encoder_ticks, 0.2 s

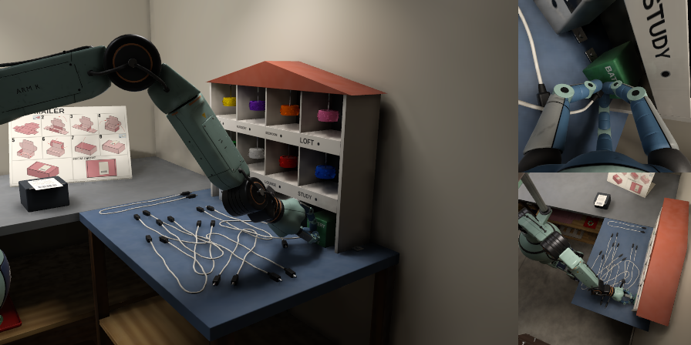R joints 22 61 81 -45 -35 88, 726 -200 43, 86 7 -50, 32 -84 43, 4, tips 0 -12 145, 3 2 145, -13 6 145. Torso joints 288. Base. Camera -17 -975 454, 58 78 -24, 80 -59 1
2294,2743,2965,1532,1653,3049,4,0,-12,145,3,2,145,-13,6,145,288,0,0,2048

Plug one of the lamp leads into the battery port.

2293,2746,2959,1532,1655,3051,0,0,-8,143,2,1,145,-7,2,142,288,0,0,2048
